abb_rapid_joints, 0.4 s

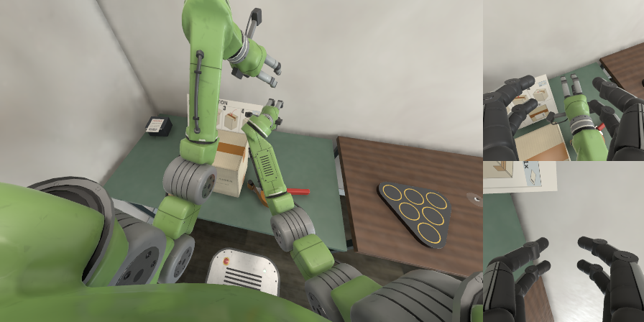R joints -32 8 47 66 -23 -81 60, 699 -8 322, 90 -23 -38, 38 -1 92, 38, tips 18 -27 146, 18 27 146, -18 27 146, -18 -27 146. L joints -9 8 97 48 59 -130 129, 603 61 530, 69 -32 -64, -42 -91 0, 76, tips 18 46 147, 18 -46 146, -18 -45 146, -18 46 147. Torso joints 662. Base. Head 12 55. Camera 104 16 778, 56 12 -82, 21 -98 0
T_ROB_R: MoveAbsJ [-32.1,7.6,47.2,65.7,-22.5,-81.4,60.5], vmax, fine, tool0;
T_ROB_R: g_MoveTo 38.0;
T_ROB_R: Set_thumb [18.3,-26.9,146.5];
T_ROB_R: Set_index [18.4,27.1,146.4];
T_ROB_R: Set_middle [-18.4,27.2,146.4];
T_ROB_R: Set_ring [-18.4,-27.1,146.4];
T_ROB_L: MoveAbsJ [-9.4,7.8,96.6,48.0,58.9,-129.5,129.1], vmax, fine, tool0;
T_ROB_L: g_MoveTo 76.5;
T_ROB_L: Set_thumb [18.0,46.2,147.0];
T_ROB_L: Set_index [18.4,-46.2,146.3];
T_ROB_L: Set_middle [-18.4,-45.5,146.2];
T_ROB_L: Set_ring [-18.4,46.4,146.6];
Set_torso [662.5];
Set_base [0.0,0.0,0.0];
Set_head [12.1,55.1];

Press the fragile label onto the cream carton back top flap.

T_ROB_R: MoveAbsJ [-33.6,8.0,46.1,65.9,-25.5,-80.9,66.8], vmax, fine, tool0;
T_ROB_R: g_MoveTo 38.1;
T_ROB_R: Set_thumb [18.5,-26.9,146.0];
T_ROB_R: Set_index [18.4,27.8,146.0];
T_ROB_R: Set_middle [-18.4,27.6,146.5];
T_ROB_L: MoveAbsJ [-9.3,7.8,96.6,48.0,58.9,-129.5,129.1], vmax, fine, tool0;
T_ROB_L: g_MoveTo 76.6;
T_ROB_L: Set_thumb [18.0,46.1,147.0];
T_ROB_L: Set_index [18.4,-46.5,146.2];
T_ROB_L: Set_middle [-18.4,-45.8,146.2];
Set_base [0.0,-0.1,0.0];
